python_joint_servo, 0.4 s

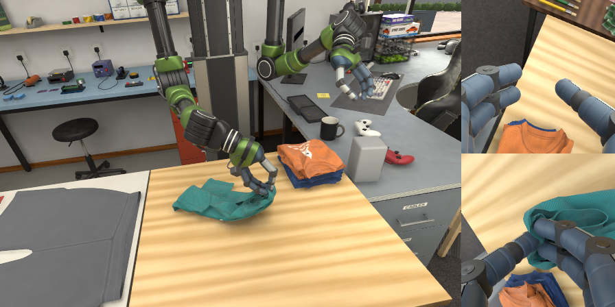R joints -12 12 83 60 -57 111, 603 26 160, 20 42 -88, -38 -80 -47, 0, tips 0 -8 145, 12 5 147, -12 6 147. L joints 33 -11 137 55 -91 77, 481 328 336, 70 13 -70, 27 -96 10, 30, tips 0 24 146, 12 -23 146, -12 -23 147. Torso joints 752. Base. Camera 1134 -121 632, -83 9 -55, 15 99 -7
right.servo_j([-0.213, 0.208, 1.446, 1.044, -1.002, 1.942])
right.gripper.move(0.000)
right.move_thumb(0.000, -0.008, 0.145)
right.move_index(0.012, 0.005, 0.147)
right.move_middle(-0.012, 0.006, 0.147)
left.servo_j([0.578, -0.195, 2.385, 0.965, -1.586, 1.345])
left.gripper.move(0.030)
left.move_thumb(0.000, 0.024, 0.146)
left.move_index(0.012, -0.023, 0.146)
left.move_middle(-0.012, -0.023, 0.147)
torso.move(0.752)
base.move(0.000, 0.000, 0.000)

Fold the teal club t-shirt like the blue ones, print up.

right.servo_j([-0.303, 0.364, 1.041, 1.216, -0.783, 1.697])
right.move_thumb(0.000, 0.007, 0.137)
right.move_index(0.012, -0.007, 0.141)
right.move_middle(-0.012, -0.007, 0.141)
left.servo_j([0.579, -0.195, 2.385, 0.966, -1.587, 1.344])
left.move_middle(-0.012, -0.023, 0.146)
